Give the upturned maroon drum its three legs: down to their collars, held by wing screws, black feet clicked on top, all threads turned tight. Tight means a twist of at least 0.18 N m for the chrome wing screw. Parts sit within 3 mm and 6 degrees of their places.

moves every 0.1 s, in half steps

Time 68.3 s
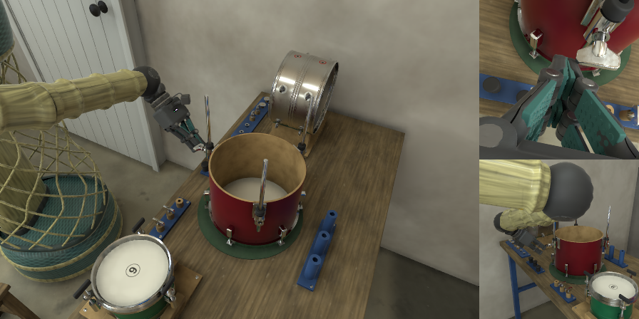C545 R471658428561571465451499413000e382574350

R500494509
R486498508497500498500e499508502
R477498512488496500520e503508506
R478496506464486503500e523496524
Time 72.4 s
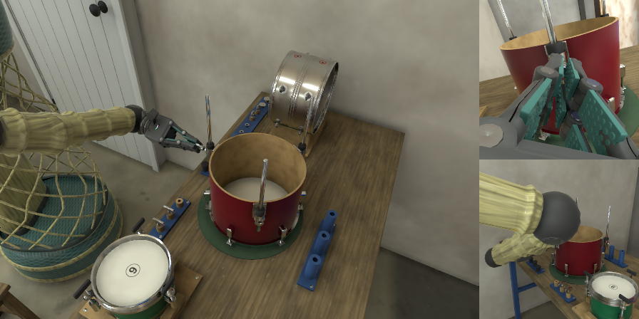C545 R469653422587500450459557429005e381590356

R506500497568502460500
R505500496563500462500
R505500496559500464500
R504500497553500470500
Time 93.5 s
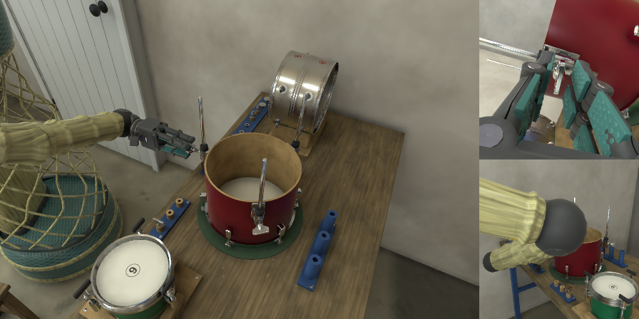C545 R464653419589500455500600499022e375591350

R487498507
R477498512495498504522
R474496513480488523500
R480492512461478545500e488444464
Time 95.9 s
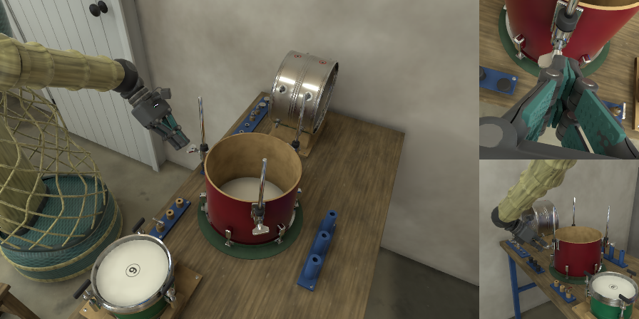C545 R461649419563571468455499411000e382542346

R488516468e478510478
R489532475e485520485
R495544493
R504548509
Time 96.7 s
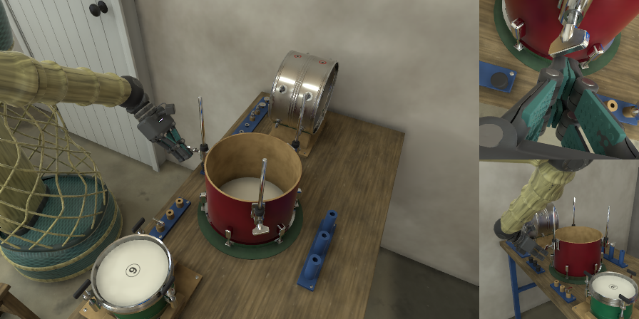C545 R462661421563570468455500411000e386550351

R521480541
R513464526
R503452506
R496450491
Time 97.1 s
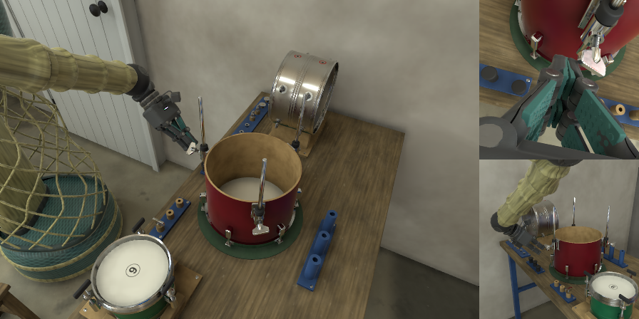C545 R465654426563571468455500411000e389547354

R491456479
R484476466
R479492459e462498461
R477508455500500500500
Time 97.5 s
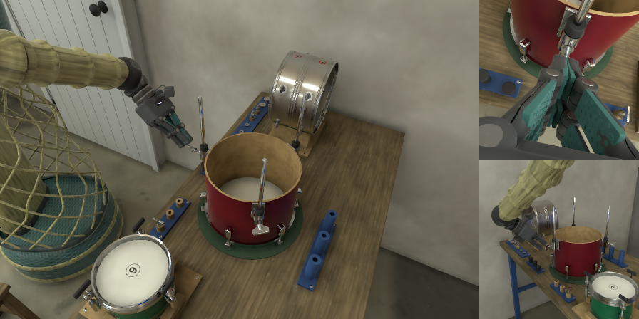C545 R462648420563570468455500411000e383543347

R479520459
R491536475
R499548493
R505548512
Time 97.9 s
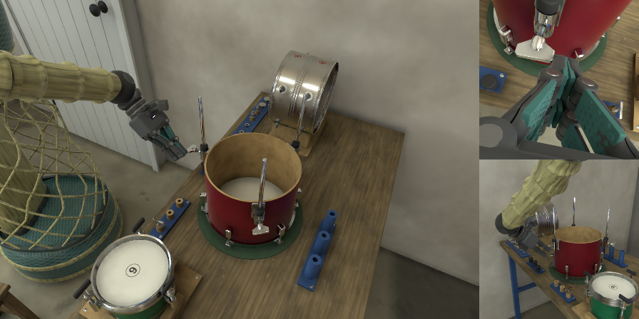C545 R459655414563570468455500411000e380546344

R513540526
R519524540e531520531
R522506547e532514534
R522492547e530502533
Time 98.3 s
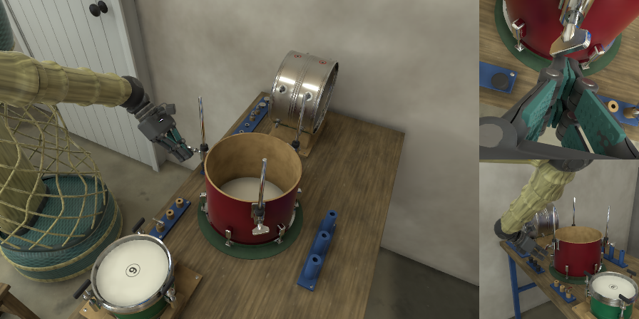C545 R463661421563571468455500411000e386550351

R520480538
R511464525
R503452506
R498450492
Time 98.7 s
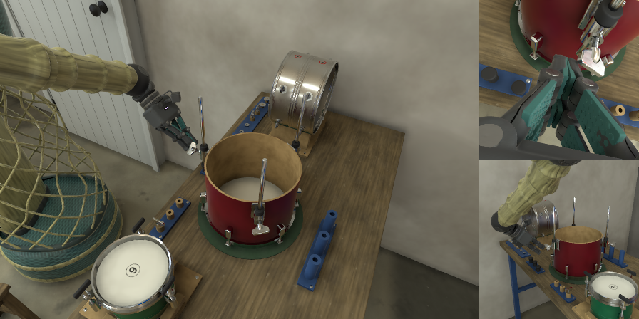C545 R465654426563571468455500411000e389546353

R491458479e474480472
R483476465
R478492458
R479508456
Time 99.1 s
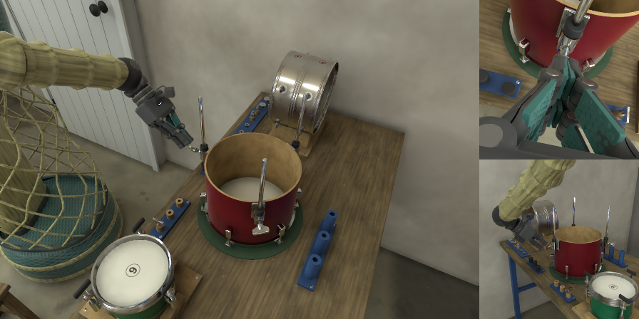C545 R462648420563571468455500411000e383543346

R480522462
R490536476
R498548492e505528503
R508548511e516530516
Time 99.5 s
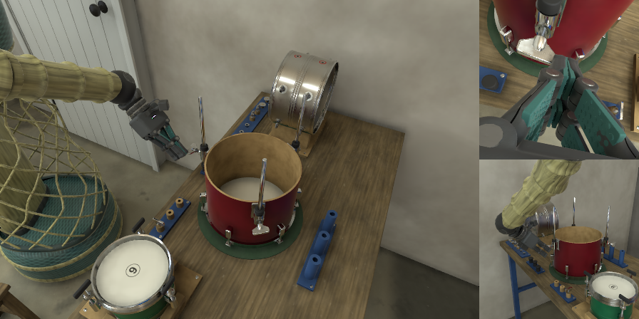C545 R459655414563570468455500411000e380546344

R512540523e527524526
R518522538e533512532
R520506546e533508535
R522488547e530500533
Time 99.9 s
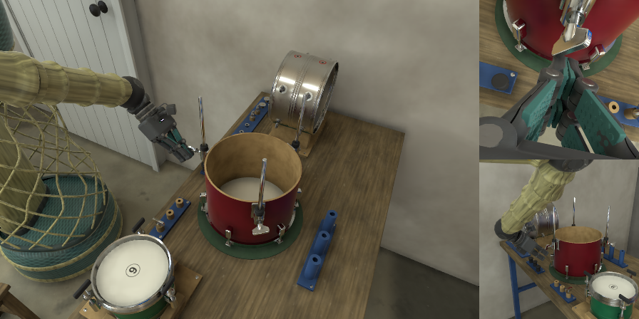C545 R463661421563571468455500411000e386550351

R520478538
R512464523
R504452505
R497450489
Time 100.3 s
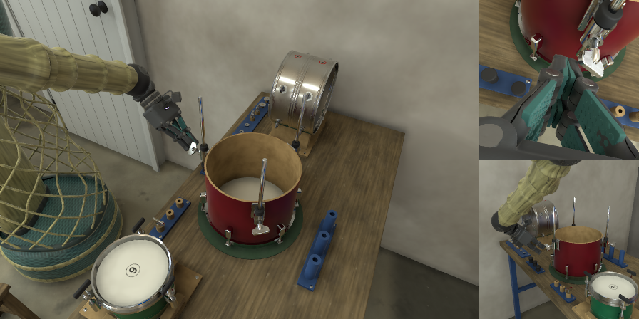C545 R466654426563571468455500411000e389546353

R489458478e474476472
R483478465e466488463
R478492461e467494465
R486500472e477498476
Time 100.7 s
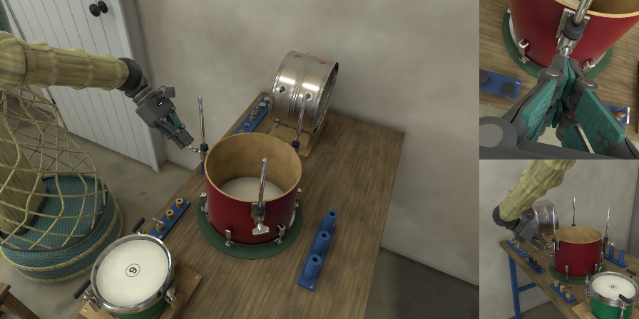C545 R462648419563571468455500411000e383543347

hold
hold
R501500503
R498502499
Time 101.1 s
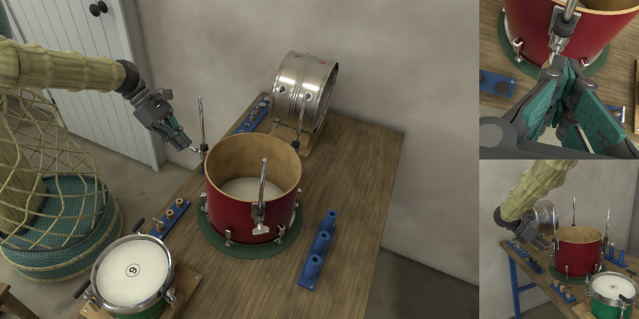C545 R462648418563571468455500411000e382543345

R493510484
R486520472
R489536478
R498548492
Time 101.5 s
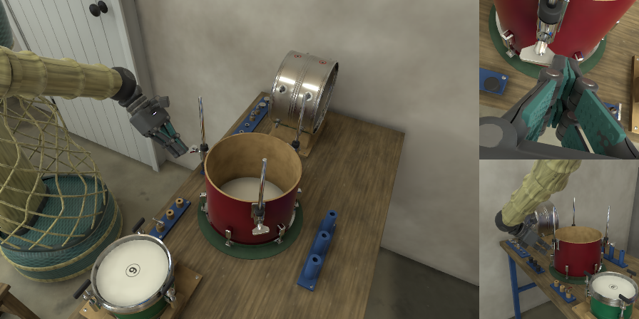C545 R460653414563571468455500411000e380545344

R508546511e516530516
R512538523
R518520538
R520502546
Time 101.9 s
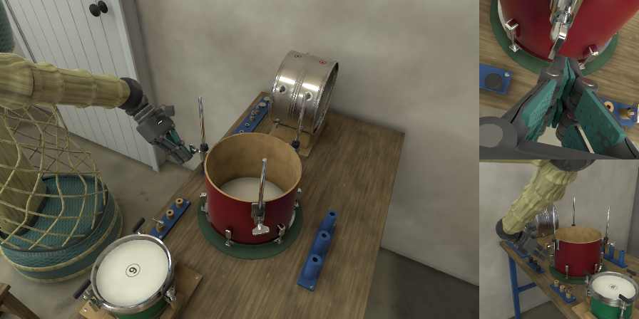C545 R462661418563570468455500411000e385550349

R522490547
R520478538
R511462522e509484505
R503452504e491480488
